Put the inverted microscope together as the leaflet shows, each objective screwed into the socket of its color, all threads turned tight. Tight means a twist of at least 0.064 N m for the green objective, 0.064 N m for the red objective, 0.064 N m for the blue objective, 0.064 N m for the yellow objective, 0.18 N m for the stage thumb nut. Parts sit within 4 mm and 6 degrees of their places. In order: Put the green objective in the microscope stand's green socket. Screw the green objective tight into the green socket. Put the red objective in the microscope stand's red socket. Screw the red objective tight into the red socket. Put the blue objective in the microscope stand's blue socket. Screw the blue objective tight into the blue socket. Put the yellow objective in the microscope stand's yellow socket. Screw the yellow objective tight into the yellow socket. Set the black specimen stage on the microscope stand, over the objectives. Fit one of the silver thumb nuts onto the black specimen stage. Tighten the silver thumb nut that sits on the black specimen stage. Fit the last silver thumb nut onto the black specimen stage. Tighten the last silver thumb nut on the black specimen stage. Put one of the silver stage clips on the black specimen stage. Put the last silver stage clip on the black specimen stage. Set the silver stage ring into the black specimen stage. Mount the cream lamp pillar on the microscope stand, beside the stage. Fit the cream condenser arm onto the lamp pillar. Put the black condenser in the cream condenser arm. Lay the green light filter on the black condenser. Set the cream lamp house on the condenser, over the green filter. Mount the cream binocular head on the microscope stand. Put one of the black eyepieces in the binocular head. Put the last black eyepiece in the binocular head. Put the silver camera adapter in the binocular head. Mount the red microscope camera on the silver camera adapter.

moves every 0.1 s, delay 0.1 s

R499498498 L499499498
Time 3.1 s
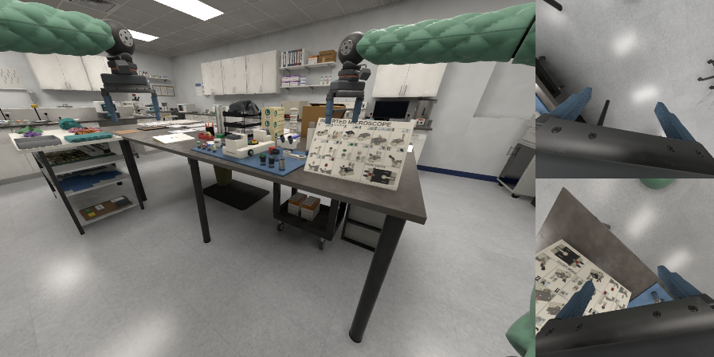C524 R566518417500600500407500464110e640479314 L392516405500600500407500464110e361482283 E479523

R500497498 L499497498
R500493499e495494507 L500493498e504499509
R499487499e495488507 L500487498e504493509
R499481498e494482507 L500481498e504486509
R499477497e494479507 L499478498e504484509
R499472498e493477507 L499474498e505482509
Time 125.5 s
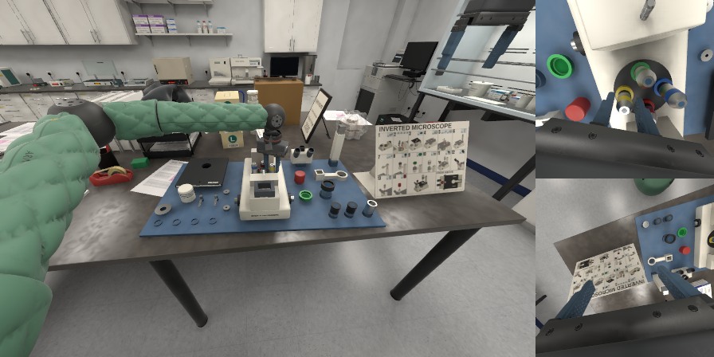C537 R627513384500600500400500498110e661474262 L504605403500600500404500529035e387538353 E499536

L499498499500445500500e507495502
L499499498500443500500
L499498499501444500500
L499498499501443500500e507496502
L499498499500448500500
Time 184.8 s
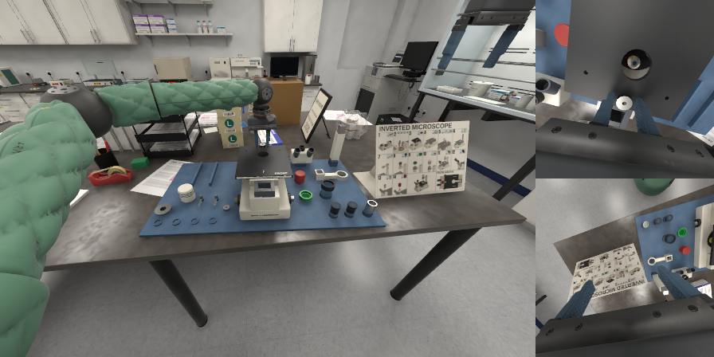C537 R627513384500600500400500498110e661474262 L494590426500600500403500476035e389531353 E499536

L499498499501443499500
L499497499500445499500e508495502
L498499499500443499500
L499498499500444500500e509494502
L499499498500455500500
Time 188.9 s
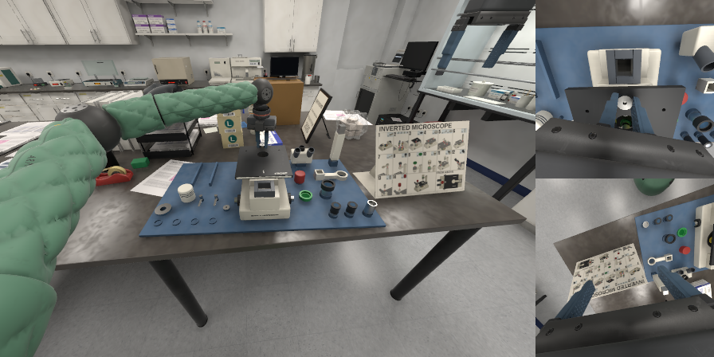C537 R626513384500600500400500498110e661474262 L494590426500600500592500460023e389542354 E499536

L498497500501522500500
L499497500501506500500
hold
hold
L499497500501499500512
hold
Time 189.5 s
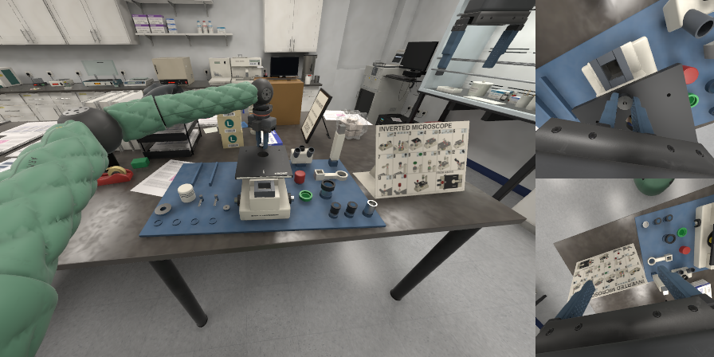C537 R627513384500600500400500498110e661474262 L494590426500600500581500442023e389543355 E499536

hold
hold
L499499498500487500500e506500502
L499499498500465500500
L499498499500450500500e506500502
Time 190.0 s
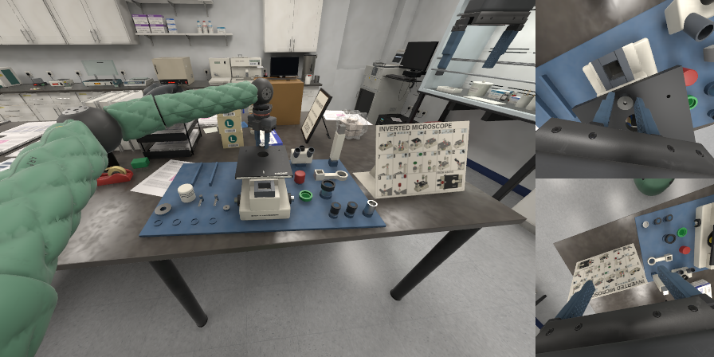C537 R627513384500600500400500498110e661474262 L494590426500600500586500448035e389542354 E499536

L499498499500445500500
L499498499500444500500e508498503
L499499499501443500500
L499498499501445500500e506498502
L499499498500443499500
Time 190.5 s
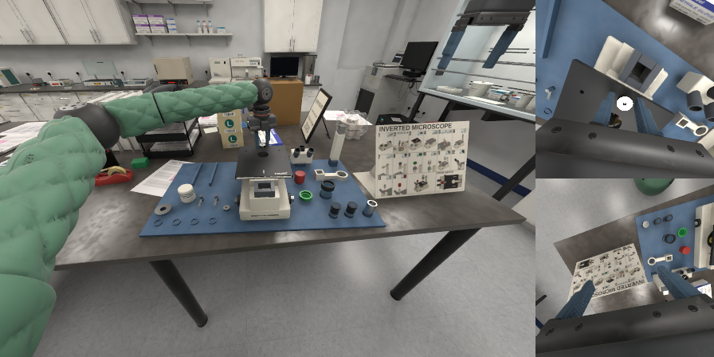C537 R627513384500600500400500498110e661474262 L494590426500600501585500553035e389539354 E499536

L499498498500444499500e506498502
L499499499500445500500
L499498499500443500500e507497502
L499499499500443500500
L499497499500444500500e508499503
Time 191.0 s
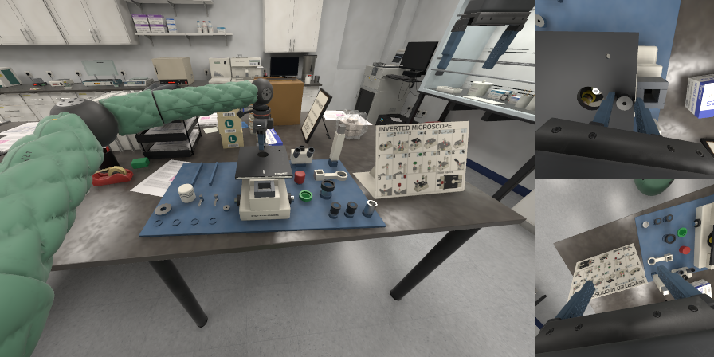C537 R627513384500600500400500498110e661474262 L494590426500600500497500600035e389537354 E499536

L499498499500444500500e507498502
L499498498500443499500
L499499498500444499500e506499502
L499499499500444500500
L499498499500444500500e508495502
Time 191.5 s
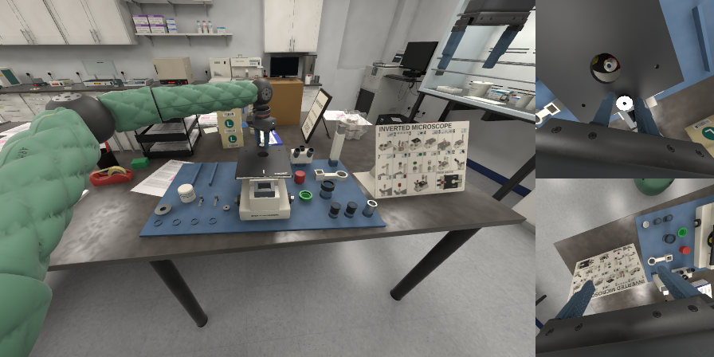C537 R627513384500600500400500498110e661474262 L494590426500600500417500556035e389534353 E499536

L499498499500445500500
L499497499500444500500e508496502
L499499499500444499500
L499498499500444499500e507496502
L498499498500443500500
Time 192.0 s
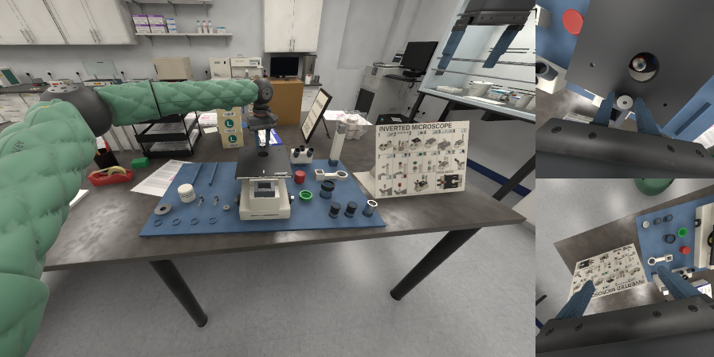C537 R627513384500600500400500498110e661474262 L494590426500600500409500458035e389530353 E499536

L499498498500443500500e509493502
L499499498500445500500
L499497499501443500500
L499498499501457500500e508496502
L499499499500479500500
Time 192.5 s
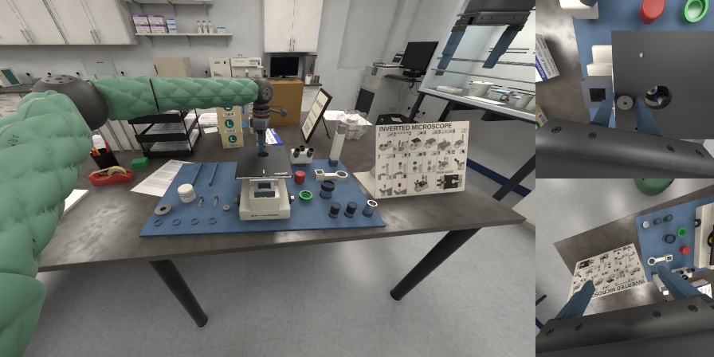C537 R627513384500600500400500498110e661474262 L494590426500600500500500400035e390525352 E499536

hold
hold
L498498499500500499465
hold
hold
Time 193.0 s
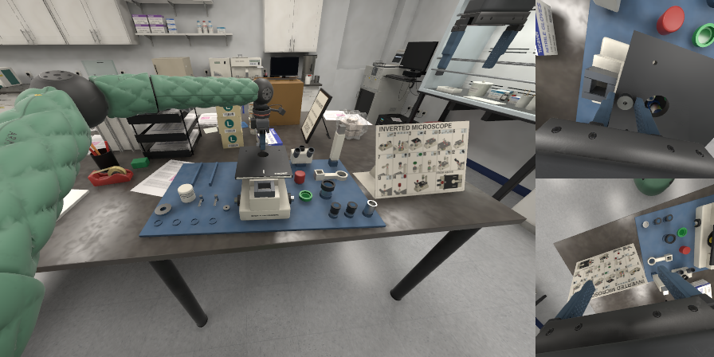C537 R627513384500600500400500498110e661474262 L494590426500600500511500401032e390524352 E499536

hold
L499499499501512500500
L499499499501533500500
L499499499500548500500e507513506
L499499499500553500500
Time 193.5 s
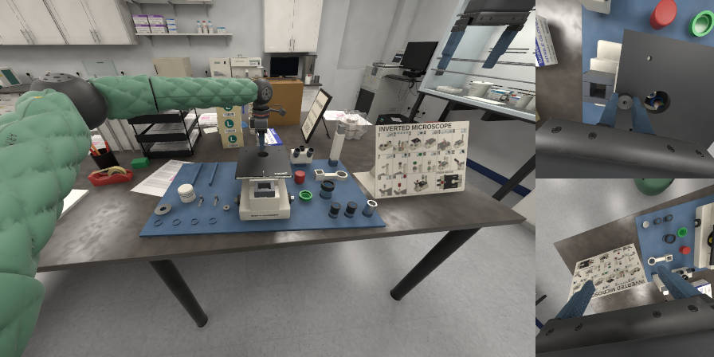C537 R627513384500600500400500498110e661474262 L494590426500600500489500401023e390526352 E499536

L499499499500552500500e506512505
L499499499500552500500
L499499499500553500500e507511505
L499498498500552500500
L499498498500553500500
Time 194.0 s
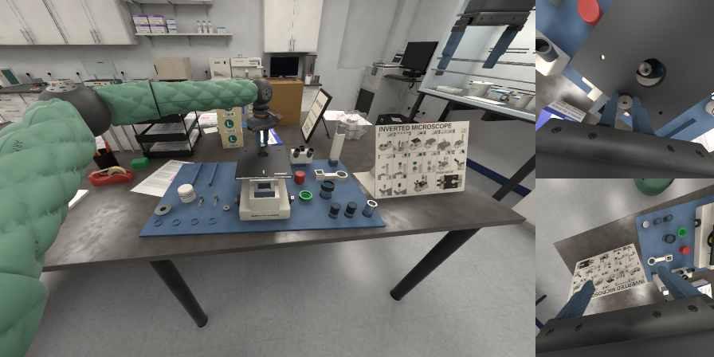C537 R627513384500600500400500498110e661474262 L494590426500600500412500453023e389530353 E499536

L499498498500552500500e506510504
L498498498500553500500
L498498498500553500500e508509505
L498498498500553500500
L498498498500553500500e507509504
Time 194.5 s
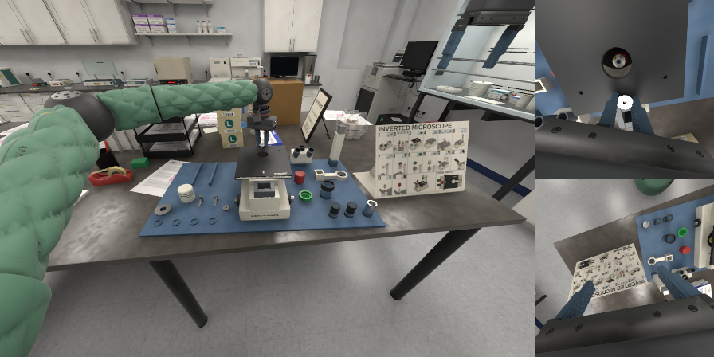C537 R626513384500600500400500498110e661474261 L494590426500600500416500555023e389535353 E499536

L498498498500553500500
L498498499500553500500e507509504
L497498499501553500500
L497498499501553500500e505508503
L497498499500552500500
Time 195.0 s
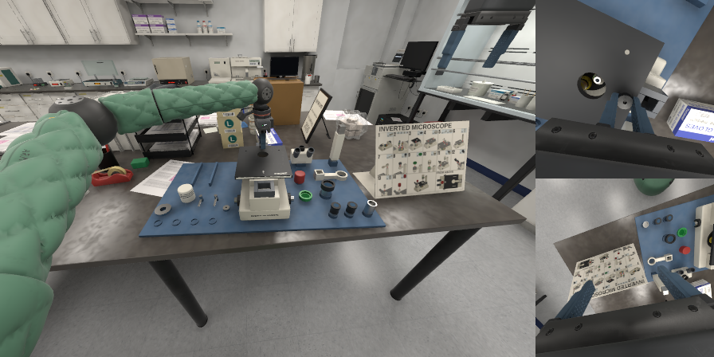C537 R626513384500600500400500498110e661474261 L494590426500600500490500600023e388537354 E499536

L497498499500553501500e508507504
L497498499501553501500
L498498500501554500500e508505504
L499498499500554500500
L499498498500555500500
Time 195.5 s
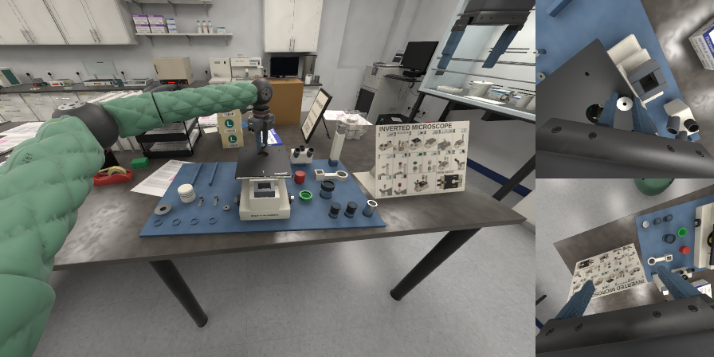C537 R626513384500600500400500498110e661474261 L494590426500600500575500566026e388539354 E499536

L499498497500554500500e507509504
L498499498500553500500
L498499498500542500500e507503503
L498499499500522500500
hold
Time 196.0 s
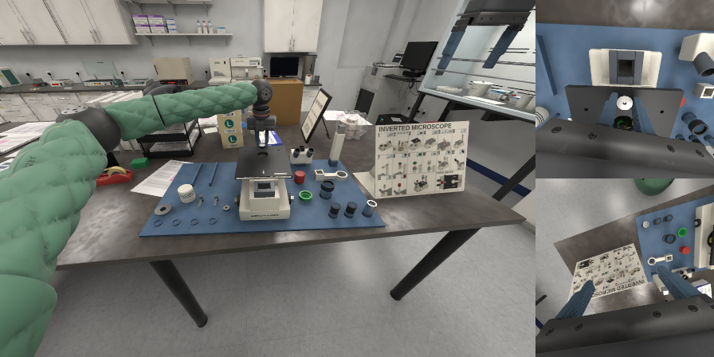C537 R626513384500600500400500498110e661474262 L494590426500600500597500476025e388541354 E499536

hold
L498498499500499501510
hold
hold
hold
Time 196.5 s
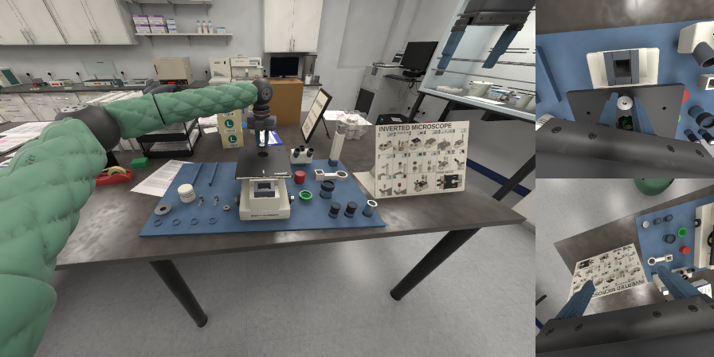C537 R626513384500600500400500498110e661474262 L494590426500600500597500474028e389541354 E499536

hold
L500495498
L499491498
L497486495500496499500
L493483489501490499509
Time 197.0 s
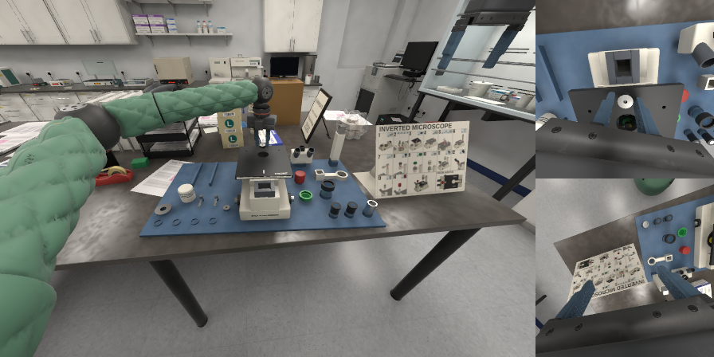C537 R627513384500600500400500498110e661474262 L494588426500600500597500475034e388540354 E499536

L486485479501479499500
L480490470500469498500
L474496462499460497500e468501485
L471501457499455497500e462500480
L470504454499451497500e459503477
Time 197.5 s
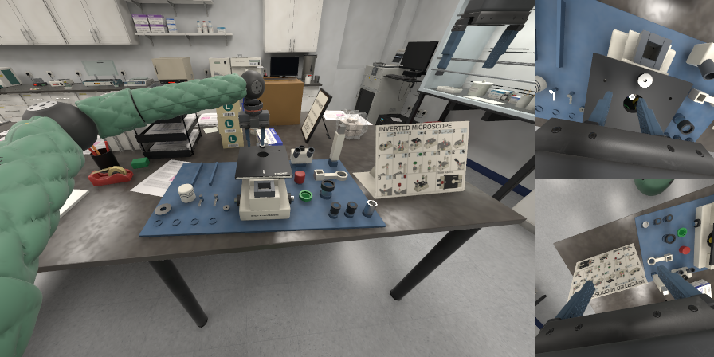C537 R626513384500600500400500498110e661474262 L486583414502600501598497518043e376538348 E499536

L471505454498451496500e462506477
L470506453497450496500e461505474
L469507453497450496500e463503472
L470512454496452496500e464506471
L471519456496454496500
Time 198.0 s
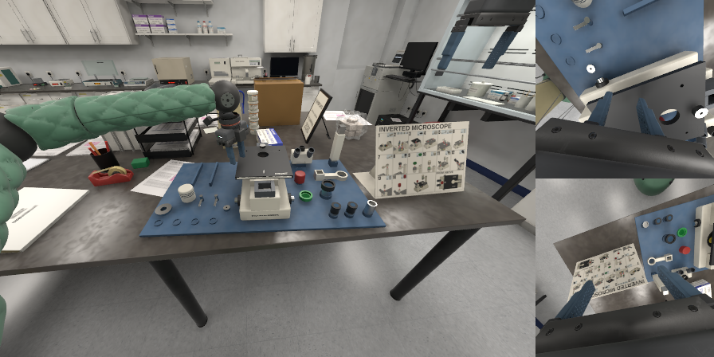C537 R627513384500600500400500498110e662474262 L469587388508600504536494593043e348539330 E499536

L475529461496459496500
L480537468496466497500
L486542476497475498500e484521486
L492543485498484498500e492520493
L498539493499492499500e500518501
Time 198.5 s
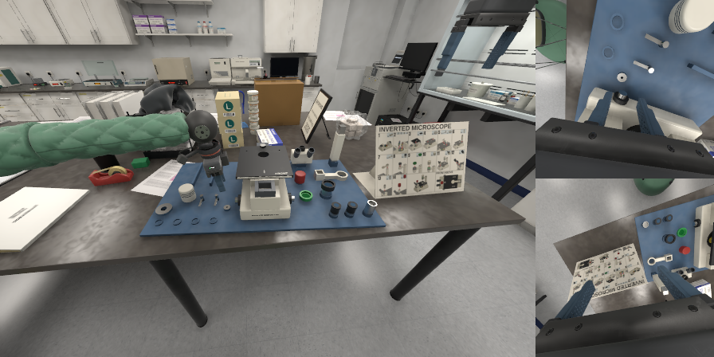C537 R627513384500600500400500498110e662474263 L459605371511599504475499597043e336548319 E499536

L501537497e505518506
L503528499e504515506
L502519499
L500510499
hold
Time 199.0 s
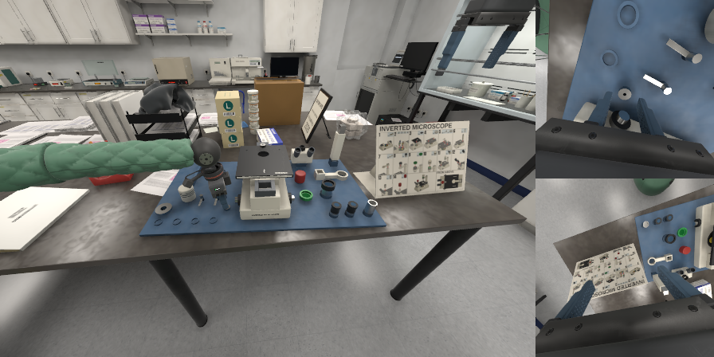C537 R627512384500600500400500498110e662474262 L459620370512599504470500595043e337553320 E499536

hold
hold
L500501500
L500505500
L500509500
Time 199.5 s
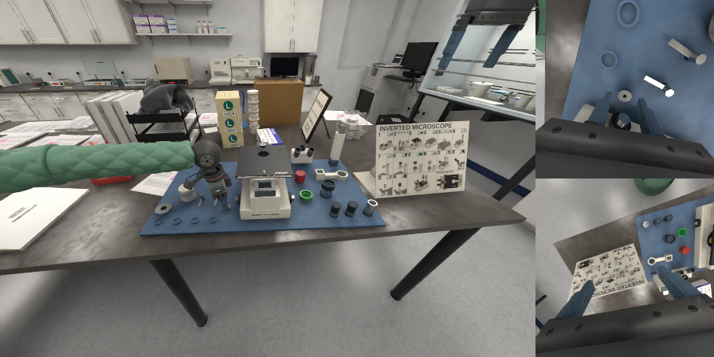C537 R627512384500600500400500498110e662474263 L460621371512599504470500596043e337554320 E499536

L501512499
L501511499
L500508499500500500460
L499503499500500500460
L499500499500500500460
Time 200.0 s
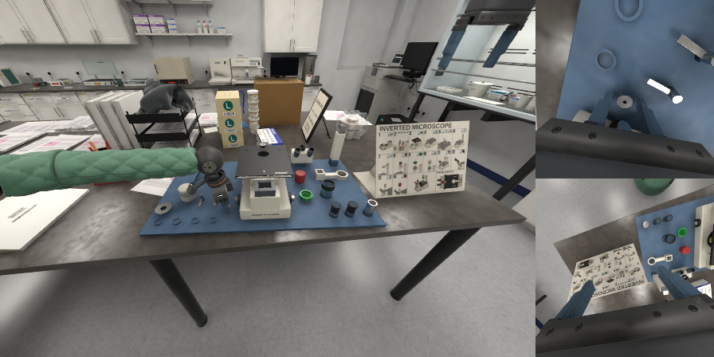C537 R627512384500600500400500498110e662474262 L460627371511599503470500596040e338557321 E499536

L499499499500500500471
L499498499
L499493499
L498487499
L496475498e499489499
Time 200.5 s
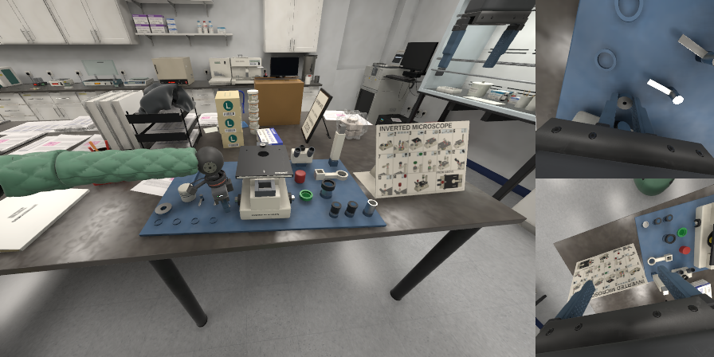C537 R627512384500600500400500498110e662474262 L460626371511599503470500596024e338556321 E499536

L495464497e497483497
L496453498500498500500e497479497
L497450497499494500500e502480500
L503447500498485501500e507477506
L509448502497475501500e514474512
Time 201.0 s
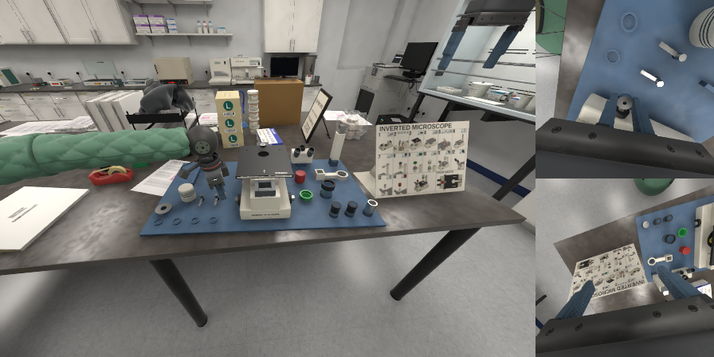C537 R627513384500600500400500498110e662474263 L459605370511599504464501593024e337545319 E499536

L517458503497464502500e521476519
L522465505497456502500e527476523
L525475505497451502500e531478525
L525485505497450503500e532481525
L525492505498450502500e533484524
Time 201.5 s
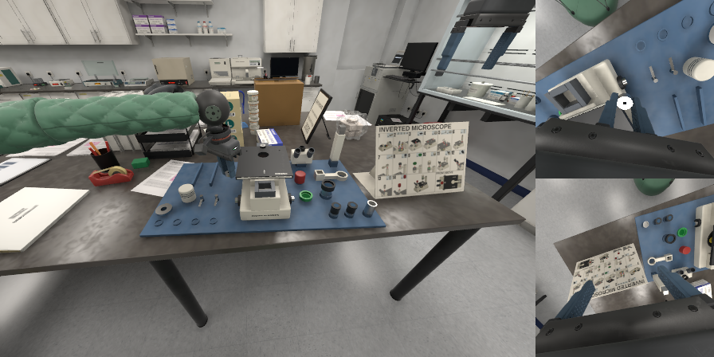C537 R627513384500600500400500498110e662474263 L468587373505600504414502551024e347534327 E499536

L526495505499448502500e532486523
L526497505501448502500e534485522
L526497505502449503500
L526497505502448503500
L525498505503450502500e536487518
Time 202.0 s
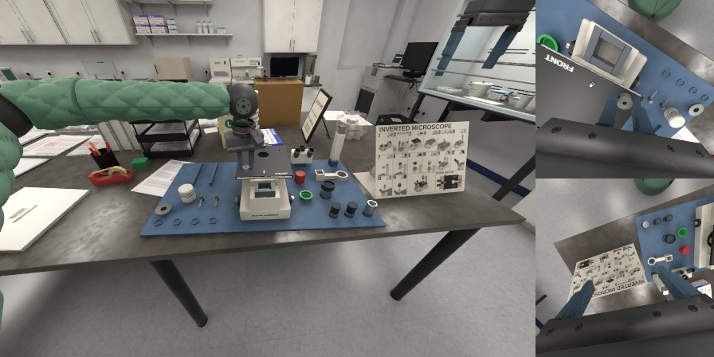C537 R627513384500600500400500498110e662474262 L483585376496600504409498459024e364524338 E499536

L523498505504453502500e535486516
L521497504504457502500e532488514
L515498502503468501500e525493511
L510499502503478501500e519496508
L504498500502488500500
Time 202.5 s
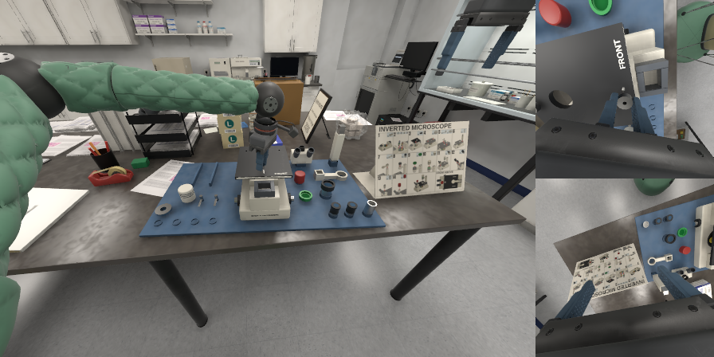C537 R627513384500600500400500498110e661474262 L495585379489599503469500405024e380515345 E499536

L500499499
hold
hold
hold
L499499499499500501500
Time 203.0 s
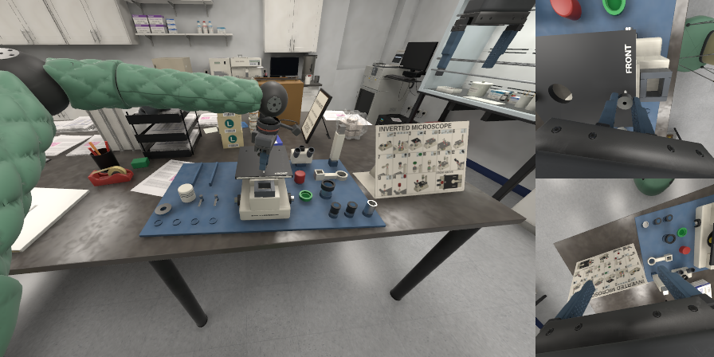C537 R627513384500600500400500498110e661474262 L496585379489599503476501403024e380515345 E499536

L499501498
L499503498
L498504499
L498505499
L499505499
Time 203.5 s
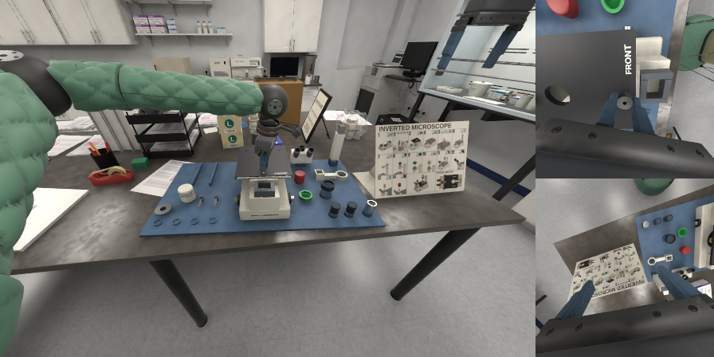C537 R627513384500600500400500498110e661474262 L495587379488599502476499403024e381516345 E499536

L499505499
L499504498
L499502499500500500511
L499501499
hold
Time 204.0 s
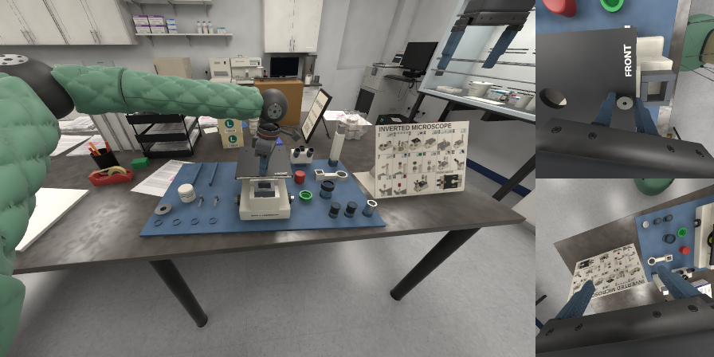C537 R627513384500600500400500498110e661474262 L496589379488599502476499403035e381518346 E499536

hold
hold
L499498499500500498500
L500499499500500496500
L499499499499500495500
L499499499499500494500
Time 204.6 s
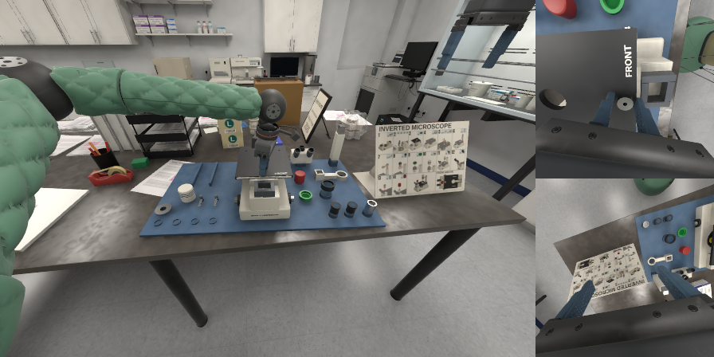C537 R627513384500600500400500498110e661474262 L496589379490600502476500403035e379518346 E499536

L499499499499500493500
L500499498499500494500
hold
hold
L499499499500500499465
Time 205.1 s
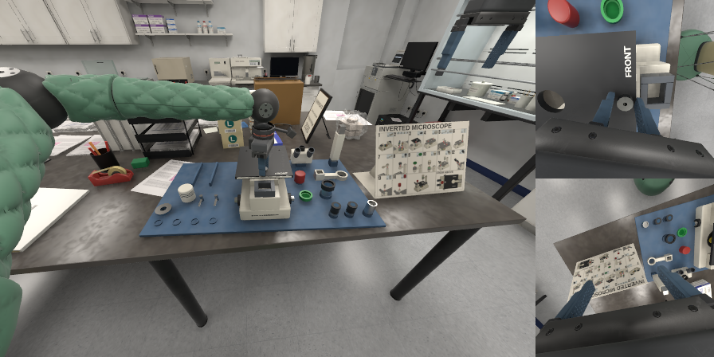C537 R627513384500600500400500498110e661474262 L496590379500600500476500403035e375522344 E499536

hold
L498498499500500500500
hold
hold
hold
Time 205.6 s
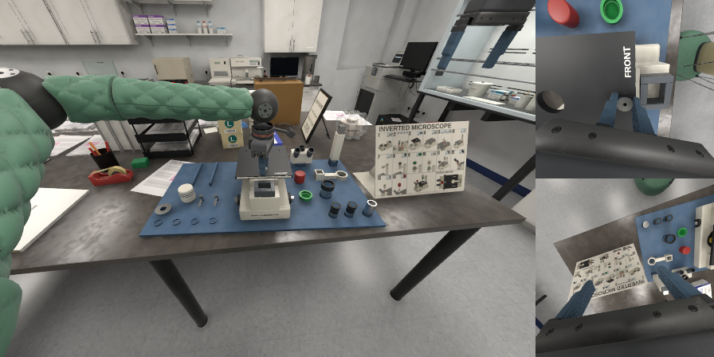C537 R627513384500600500400500498110e661474262 L496590379500600500476500403024e375523344 E499536

L499498499500523500500e504505504
L499498499500546500500
L499499499500555500500e502514505
L499499500500555500500
L499499500500557500500e503514505
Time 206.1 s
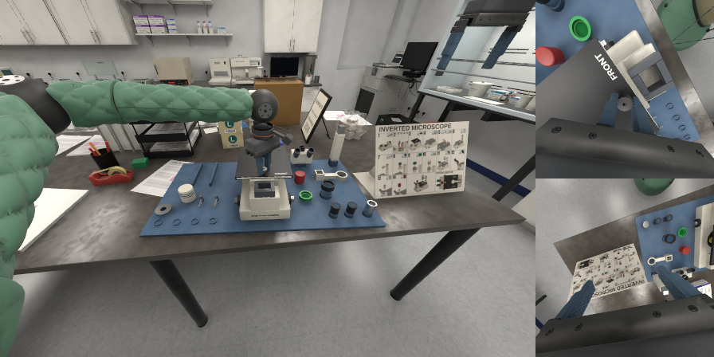C537 R627513384500600500400500498110e661474262 L496590379500600500423500437023e374525345 E499536

L499498500500557500500
L499498500500557500500e504513505
L499498500500556500500
L499498500500556500500e502512504
L499498500500556499500
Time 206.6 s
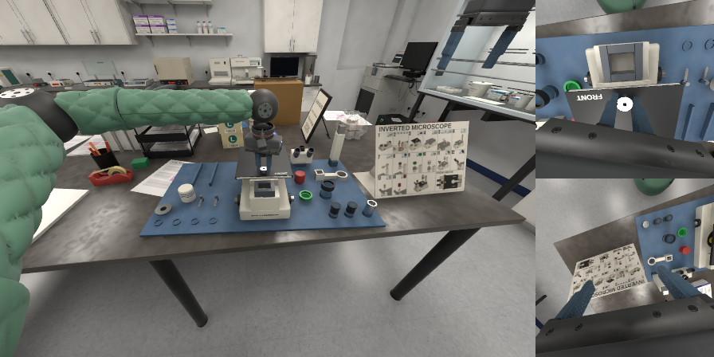C537 R627513384500600500400500498110e661474262 L496590379500600500407500536023e374531346 E499536

L499498500500555500500e503511504
L499498500500555500500
L500498500500556499500e504511504
L500498500501557499500
L500498499501557499500e503510503
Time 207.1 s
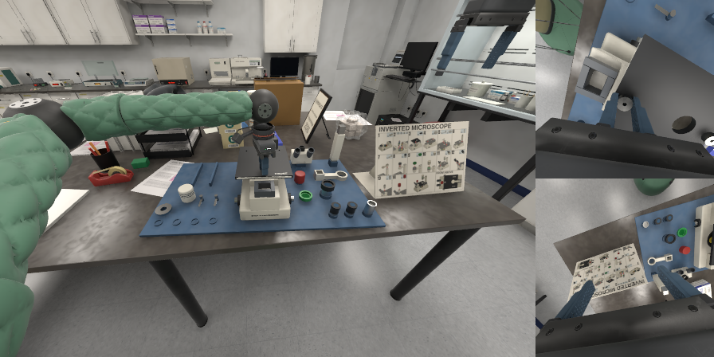C537 R627513384500600500400500498110e661474262 L496590379500600500484500599023e374536347 E499536

L500498499500555500500
L500498499500556500500
L500498499500556499500e503510503
L499498499500557499500
L499498499500555500500e503509503
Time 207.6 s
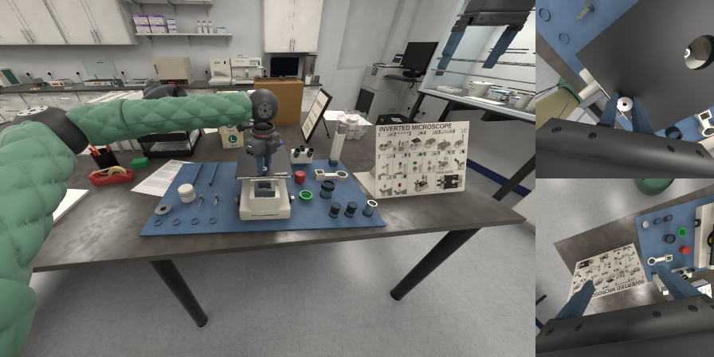C537 R627513384500600500400500498110e661474262 L496590379500600500578500563023e374541348 E499536

L499498499500555500500
L500498499500557499500e504509503
L499498499500556499500
L499498499500557500500e504508503
L499498499500556500500
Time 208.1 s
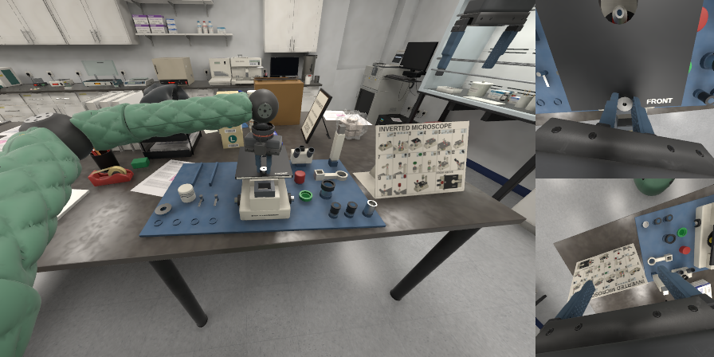C537 R627513384500600500400500498110e661474262 L496590379500600500590500455023e374545348 E499536

L499498499500552499500e503506502
L499498499500533499500
L499498499500512500500
hold
hold
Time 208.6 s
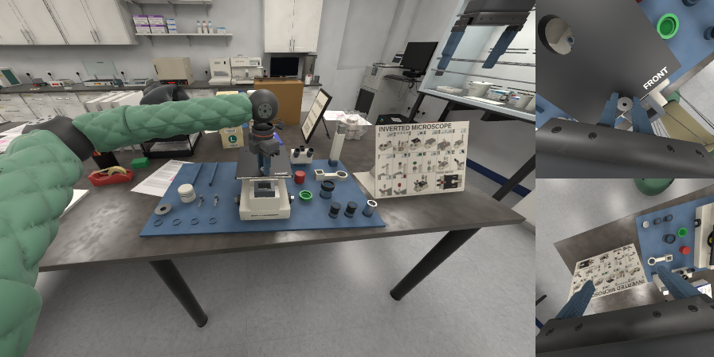C537 R627513384500600500400500498110e661474262 L496590379500600500557500418023e374546348 E499536

L499498499500500500512
hold
hold
hold
L499499499500496500500
L499499499500477500500
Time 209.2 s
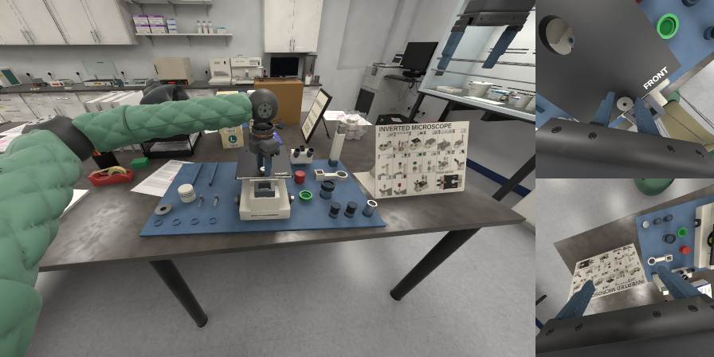C537 R627513384500600500400500498110e661474262 L496590379500600500558500418035e374546348 E499536

L499498499500456500500
L499498498500446500500e502497501
L499499498501445500500
L499498499501444500500e502497501
L499498499500443500500
